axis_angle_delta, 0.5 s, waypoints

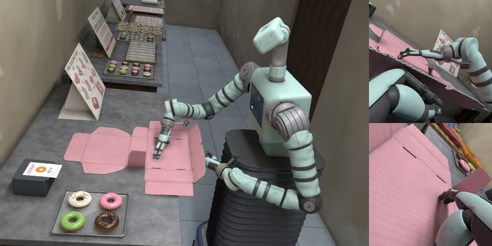R 473 -33 799, 1 -1 -100, 41 91 -1, 81, tips 12 -31 89, 18 110 89, 3 113 89. L 282 25 842, -7 -99 -8, -100 7 1, 0, tips 11 -34 104, 19 -40 105, 3 -42 105. Base. Camera 613 1311 1676, -14 -87 -47, -99 9 13

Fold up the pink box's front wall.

right position: 0.0 -0.1 -1.3; rotation: -0.82 0.57 0.02 2.5; thumb: 0.0 0.1 0.0; index: 0.0 -0.2 0.2; middle: 0.1 -1.0 0.8
left position: 4.8 0.0 3.2; rotation: 0.99 -0.12 -0.09 19.7; thumb: 0.0 -0.3 -0.1; index: 0.0 -0.1 0.0; middle: 0.0 0.0 0.0
base: 0.0 0.0 0.0
